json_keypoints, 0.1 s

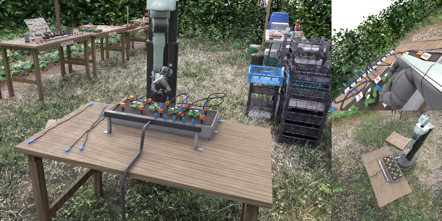R 597 114 920, 77 52 -37, 55 -83 -3, 10, tips 23 36 129, 24 77 131, 8 52 89, -13 49 79. Base. Camera 2285 334 1507, -92 -11 -38, -13 99 3
{"arm": {"points": [504.5, 51.0, 964.6, 588.4, 126.3, 920.8, 604.9, 101.5, 919.8], "thumb": [22.6, 35.5, 128.6], "index": [23.8, 76.9, 130.6], "middle": [7.5, 51.9, 89.1], "ring": [-13.2, 48.7, 79.2]}, "base": [0.0, 0.0, 0.000]}

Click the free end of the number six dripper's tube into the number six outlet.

{"arm": {"points": [504.6, 46.1, 969.6, 587.8, 121.8, 925.3, 604.3, 97.2, 924.1], "thumb": [22.7, 35.8, 128.5], "index": [23.7, 76.1, 130.6], "middle": [7.5, 52.0, 88.7], "ring": [-13.3, 48.7, 78.9]}, "base": [-0.1, 0.0, 0.000]}
